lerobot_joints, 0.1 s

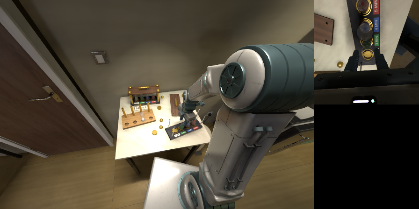R joints -21 12 -8 131 3 37 67, 404 82 114, -1 0 -100, -83 -56 1, 36. Torso joints 503. Base. Head 13 48. Camera 1 167 693, 65 15 -74, 22 -98 0
{"j1.pos": -20.8, "j2.pos": 12.4, "j3.pos": -8.0, "j4.pos": 131.4, "j5.pos": 2.6, "j6.pos": 36.8, "j7.pos": 66.6, "grip.pos": 33, "t1.pos": 503.2, "forward.pos": 0.0, "left.pos": 0.0, "turn_left.pos": 0.0, "pan.pos": 12.6, "tilt.pos": 47.9}

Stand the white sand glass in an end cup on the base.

{"j1.pos": -21.1, "j2.pos": 9.9, "j3.pos": -8.2, "j4.pos": 130.3, "j5.pos": 2.0, "j6.pos": 40.3, "j7.pos": 67.2, "grip.pos": 33, "t1.pos": 503.2, "forward.pos": 0.2, "left.pos": 0.0, "turn_left.pos": 0.0, "pan.pos": 12.5, "tilt.pos": 47.9}
